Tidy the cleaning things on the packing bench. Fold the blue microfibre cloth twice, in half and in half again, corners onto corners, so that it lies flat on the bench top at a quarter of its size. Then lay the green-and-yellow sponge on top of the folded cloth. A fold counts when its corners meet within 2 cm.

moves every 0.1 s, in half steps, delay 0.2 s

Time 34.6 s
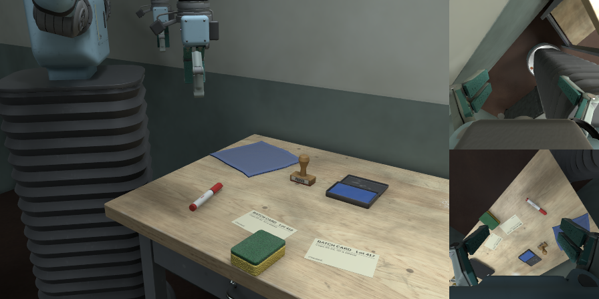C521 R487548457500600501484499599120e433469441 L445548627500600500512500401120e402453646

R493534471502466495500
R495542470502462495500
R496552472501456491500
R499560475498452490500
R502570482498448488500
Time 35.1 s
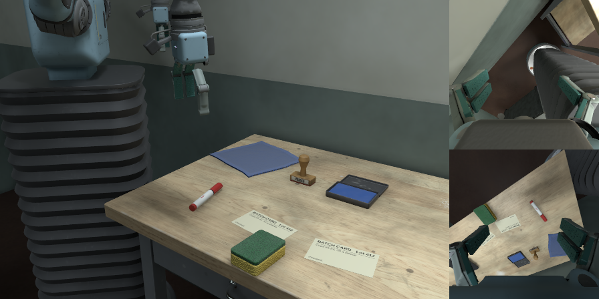C521 R486556450504600505457498590120e427486429 L445548626500600500512500401120e402454647

R507574491497446486500
R514578503495444482500e485638489 Le503498497
R520582518495444481500
R526584535492444479500
R532580550490446480500
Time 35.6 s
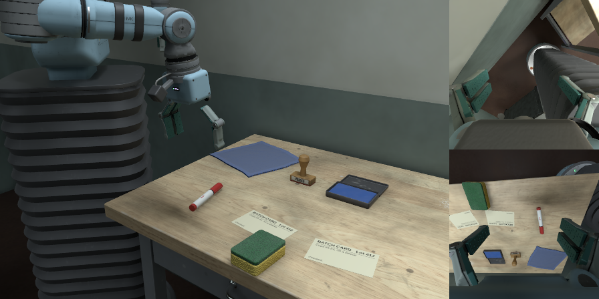C521 R488576447514599508419506559120e423519424 L445548626500600500512500401120e402453647

R540574566490446478500
R543564578490450478500
R544554592489450476500
R543538601488454479500
R540526611488458481500
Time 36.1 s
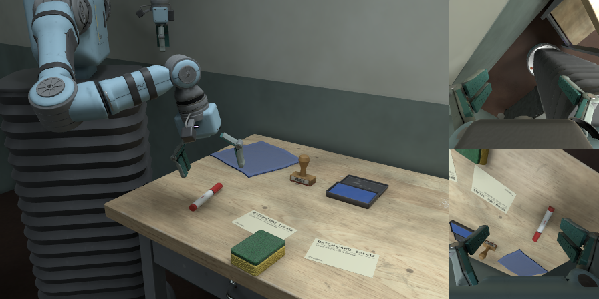C521 R497595463527596511404525513120e426557442 L445548626500600500512500401120e402453646

R537514614489462483500
R533502614490464485500
R526492612491466486500
R520484608493470488500
R513478600495474491500
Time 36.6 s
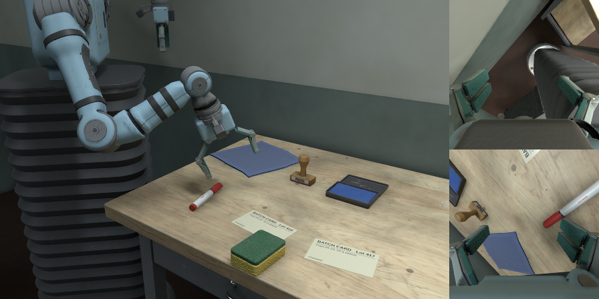C521 R507600492536592514411539475120e435576475 L445548626500600500512500401120e402453646

R507474591495476493500
R504472578495478493500
R502474568496482495500
R499478554499486496500
R498482539499490498500
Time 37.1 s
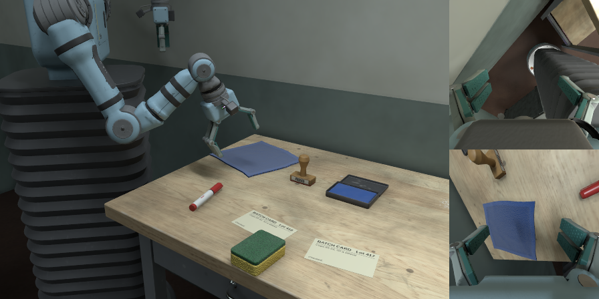C521 R510594515539590517423543453120e439577502 L445548627500600500512500401120e402453646

R497488527500492500500
R499494513
hold
hold
hold
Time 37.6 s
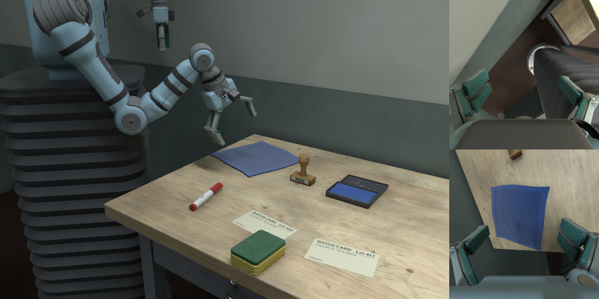C521 R510591523539590519427543447120e440575509 L445548627500600500512500401120e402453646

R499492498e497494499 L500492500e500492500
R500478500e497480499 L500478500e500480500
R500470500e497470499 L500470500e500470500
R500476500e497474499 L499476498e503474501
hold
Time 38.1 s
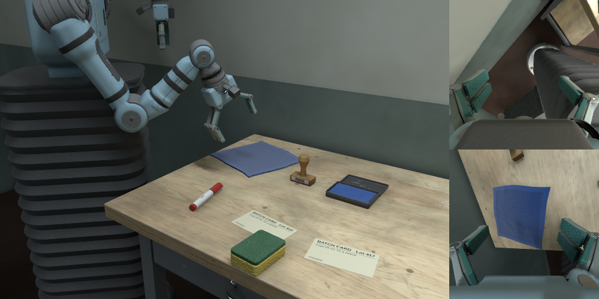C521 R510587523539590519427543447120e440572508 L445545627500600500512500401120e402450646

hold
hold
hold
hold
R490524502494500513471
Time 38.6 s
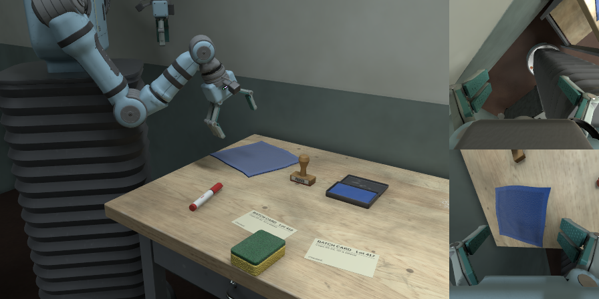C521 R510586523539590519427543447120e440570508 L445543626500600500512500401120e402448646

R484552504489500528460
R481562505487500533460
R482562505487500533460 L501500502
R483560506488500535460
R485556506489500532460
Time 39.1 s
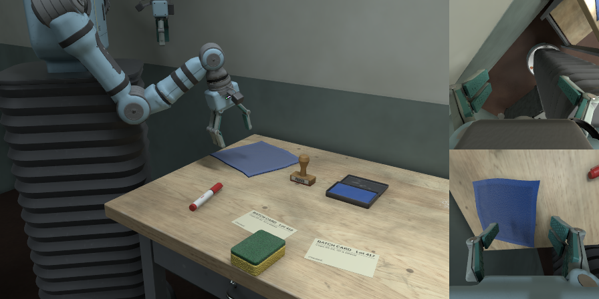C521 R506598524518598511419521445072e442568511 L445543626500600500512500401120e402448646

R488552502493500520476
R492544501497500508500
R496526500
hold
hold
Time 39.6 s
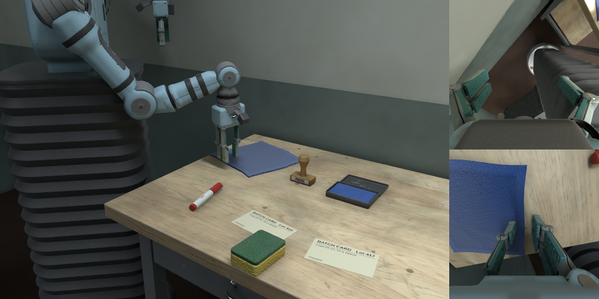C521 R504610525501600505417504444030e445566512 L445543626500600500512500401120e402448646

hold
hold
R503504501
R505508502500502500500
R505510502
R505508502
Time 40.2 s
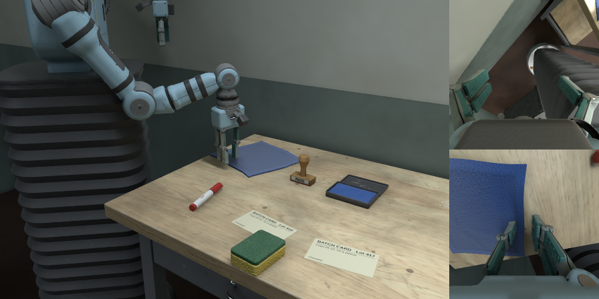C521 R504611525502600505417505444030e445566513 L445543627500600500512500401120e402448646

R505508502
R503510501
R500512500
R500510500
R500510500
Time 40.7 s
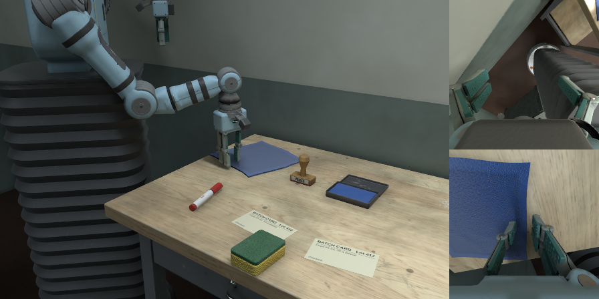C521 R505614526502600505417504445030e446566512 L445543627500600500512500401120e402448646

R499512498
R500498500
hold
R502502499
hold
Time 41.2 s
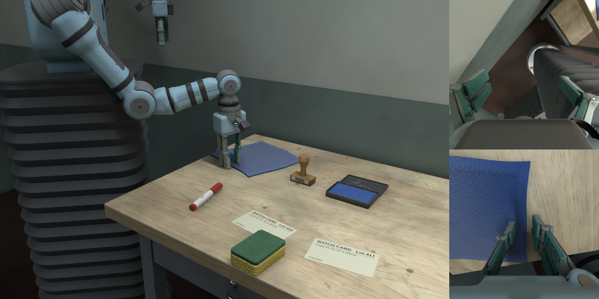C521 R505614526502600505417505445030e445566512 L445543627500600500512500401120e402448646

hold
hold
R501502502500500500492
R503504503500500500483
R505504502
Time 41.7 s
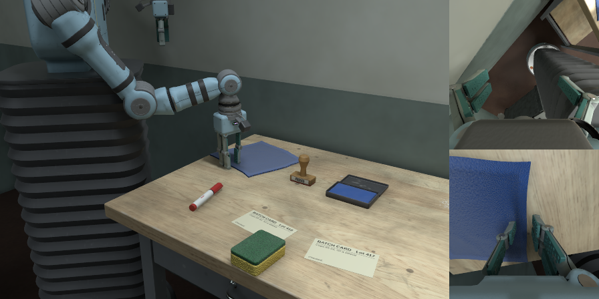C521 R505615526502600505417505445030e446566512 L445543627500600500512500401120e402448646

R505502502498500501493
R508502503500500500493
R508504503500500500500
R508502503
R506502504
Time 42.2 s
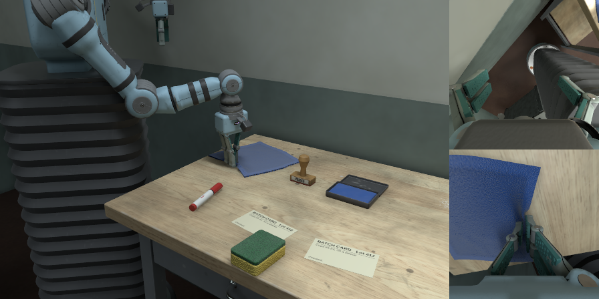C521 R507615527502600505417505445004e447565513 L445543627500600500512500401120e402448646

hold
hold
hold
R488498485498500505500
R474494471497498508500
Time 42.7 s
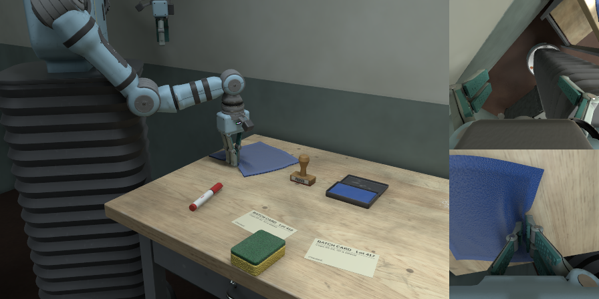C521 R507615527502600505417504445004e448564513 L445543626500600500512500401120e402448646

R463494460499498503500
R457494454501500497500
R456496453503500497500
R461496459503500497500
R474492471503498497500
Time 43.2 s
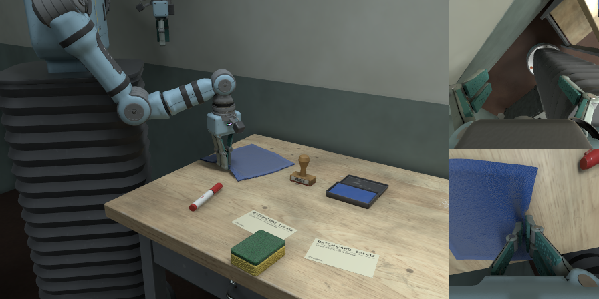C521 R498613518502600505417504444004e440571507 L445543626500600500512500401120e402448647

R491486486503498497500
R508478505501498497500
R522470519500496500500
R534468528
R541468534500496500500
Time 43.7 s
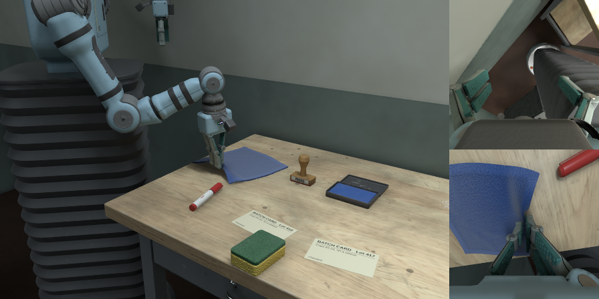C521 R497609516505600507418508443004e438572505 L445543626500600500512500401120e402448646

R546474536498496501500
R548482537497496503500
R551490538496496506500
R552496540495498504500
R552504540497498503500
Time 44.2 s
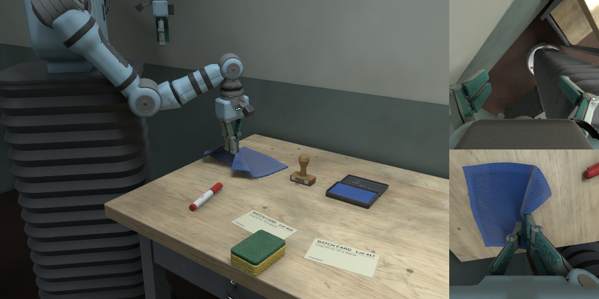C521 R510603525500600505420503440004e452561512 L445543626500600500512500401120e402448646

R548510537499496503500
R530508523
hold
hold
hold
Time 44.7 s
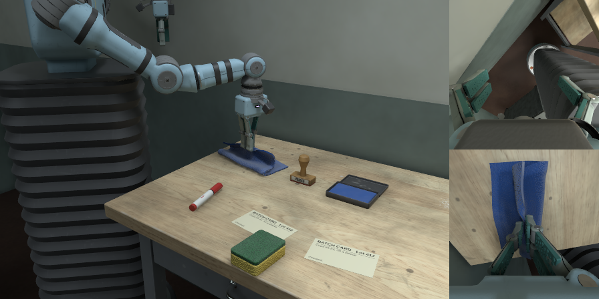C521 R519605533497600503422500438004e462550516 L445543627500600500512500401120e402448646

hold
hold
hold
hold
hold
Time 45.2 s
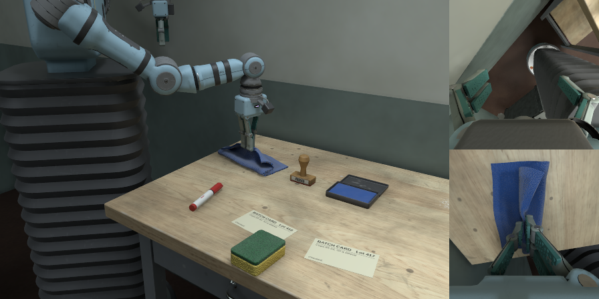C521 R519605533498600503421501438004e462551516 L445543626500600500512500401120e402448646

hold
hold
hold
hold
R500500500498500501500
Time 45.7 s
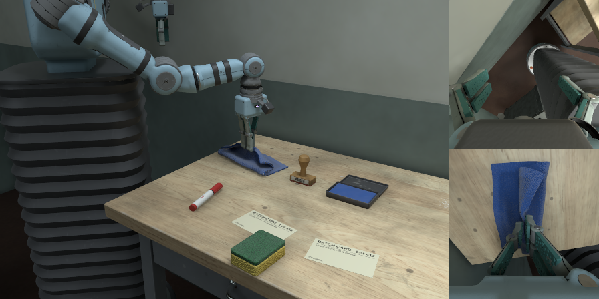C521 R519605533498600503421501438004e462551516 L445543626500600500512500401120e402448646

hold
R500498500
hold
hold
hold
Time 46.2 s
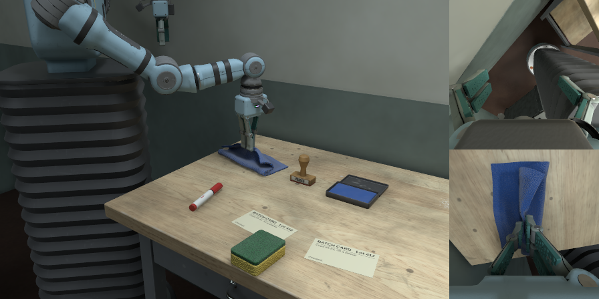C521 R519605533498600503421500438004e462550516 L445543627500600500512500401120e402448646

hold
hold
R512506510
R524512519500498500500
R527516520
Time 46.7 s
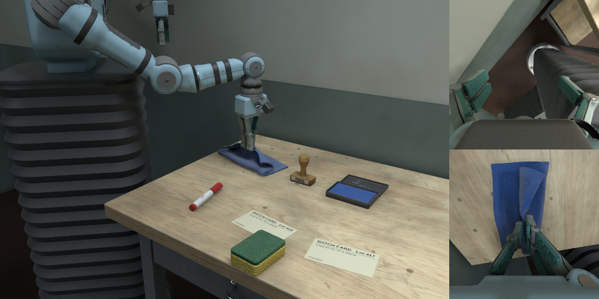C521 R520605533498600503421500438004e463549516 L445543626500600500512500401120e402448646

R524520519501496497500
R518524514502496495500
R512524508504498494514
R508516503
hold
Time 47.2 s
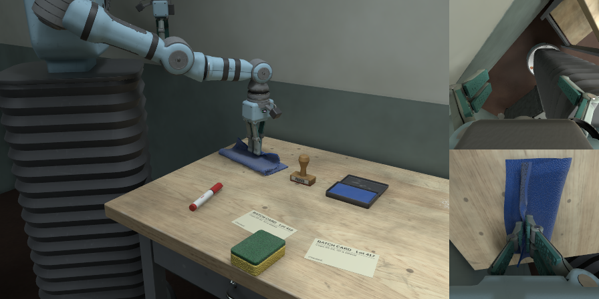C521 R525611537499600503423501436005e470537517 L445543627500600500512500401120e402448646

hold
R503500501501500497522
R509498507504500494500
R513492512505498492500
R513476512503498492500
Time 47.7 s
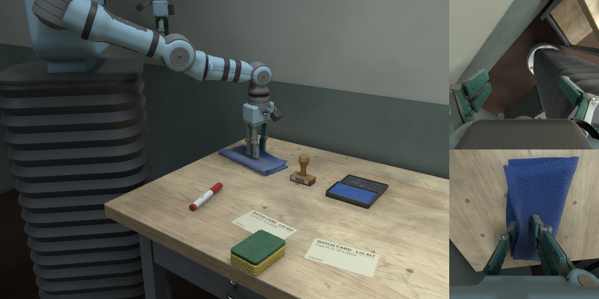C521 R526612538502600505423505436041e470537517 L445543627500600500512500401120e402448646

R512462510
R510454509
R509456507
R506472504
hold
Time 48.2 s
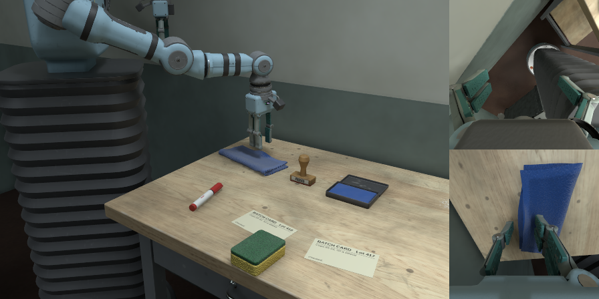C521 R529602541505600507424508436040e469538518 L445543627500600500512500401120e402448646

hold
R500500500
R500500500501508502500
R502496493503538503500
R503490486505572502503
R504490483506590504500
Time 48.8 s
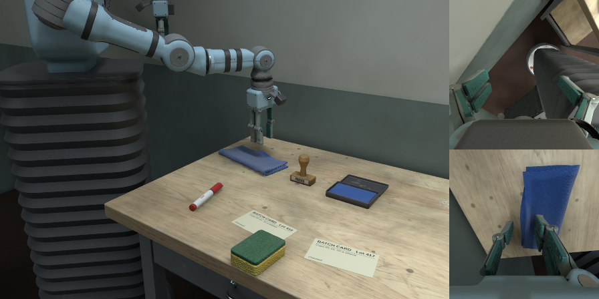C521 R530601541504600507420508440040e470536518 L445543626500600500512500401120e402448646

R504490483507594506503
R505490485507592506500
R505490485506592504500
R504490483507592506500
R502490484508592505503
